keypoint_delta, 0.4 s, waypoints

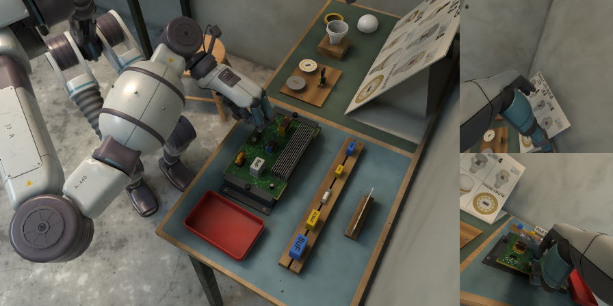R 13 710 565, 23 96 -15, 75 -27 -60, 4, tips 24 41 134, 27 76 135, 8 55 93. L 223 414 677, 64 65 -40, -53 0 -85, 119, tips 21 13 152, 30 -130 154, 6 -130 154. Base. Camera 784, -5 82 57, 100 6 0

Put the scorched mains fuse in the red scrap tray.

R500534487509498495502500501t500502500i500498500m500500500 L500500500 B500500500
